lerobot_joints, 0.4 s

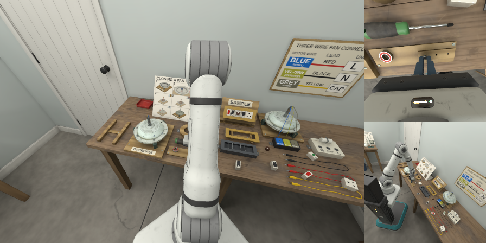R joints 38 27 135 0 18 11, 352 -224 17, 0 0 -100, -75 -66 0, 8. Torso joints 466. Base. Head -35 43. Camera -8 102 706, 60 -42 -68, -57 -82 0
{"j1.pos": 37.6, "j2.pos": 26.6, "j3.pos": 134.8, "j4.pos": 0.3, "j5.pos": 18.4, "j6.pos": 10.6, "grip.pos": 7, "t1.pos": 466.4, "forward.pos": 0.0, "left.pos": 0.0, "turn_left.pos": 0.0, "pan.pos": -34.8, "tilt.pos": 42.6}

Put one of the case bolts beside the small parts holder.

{"j1.pos": 37.6, "j2.pos": 26.1, "j3.pos": 134.8, "j4.pos": 0.3, "j5.pos": 18.8, "j6.pos": 10.6, "grip.pos": 0, "t1.pos": 466.3, "forward.pos": 0.3, "left.pos": 0.0, "turn_left.pos": 0.0, "pan.pos": -34.8, "tilt.pos": 42.6}
